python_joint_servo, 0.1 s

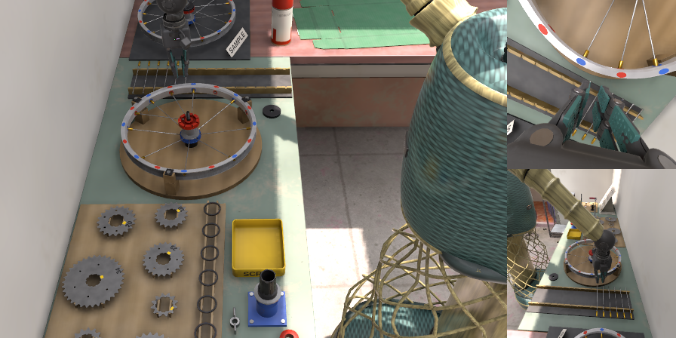R joints 126 25 9 82 -28 -48 72, 847 -406 117, -1 3 -100, 92 39 0, 17. Torso joints 787. Base. Camera 375 949 1130, 12 -69 -72, -98 -18 0
arm.servo_j([2.208, 0.432, 0.156, 1.431, -0.486, -0.840, 1.256])
arm.gripper.move(0.017)
torso.move(0.787)
base.move(0.000, 0.000, 0.000)

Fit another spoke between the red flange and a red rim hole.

arm.servo_j([2.178, 0.426, 0.102, 1.408, -0.454, -0.793, 1.350])
